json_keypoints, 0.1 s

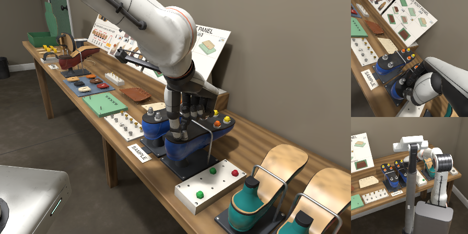R 450 300 133, 0 -1 -100, 40 92 -1, 7, tips 21 46 177, 22 86 178, 9 62 105, -14 57 94, -30 55 84. Base. Camera 458 -233 458, -4 88 -48, 100 8 6
{"arm": {"points": [449.8, 300.4, 253.5, 444.2, 287.6, 133.6, 454.9, 311.9, 133.4], "thumb": [20.8, 46.2, 176.7], "index": [21.9, 86.2, 178.4], "middle": [9.0, 62.0, 105.2], "ring": [-14.2, 57.4, 93.6], "little": [-30.1, 55.5, 84.3]}, "base": [0.0, 0.0, 0.000]}

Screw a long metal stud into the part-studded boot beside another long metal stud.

{"arm": {"points": [458.8, 292.0, 250.8, 453.0, 280.0, 130.9, 463.1, 303.2, 130.7], "thumb": [22.6, 47.6, 177.0], "index": [21.4, 86.2, 178.5], "middle": [8.8, 62.0, 104.4], "ring": [-14.3, 57.2, 92.9], "little": [-30.5, 55.7, 84.0]}, "base": [0.0, 0.2, 0.000]}
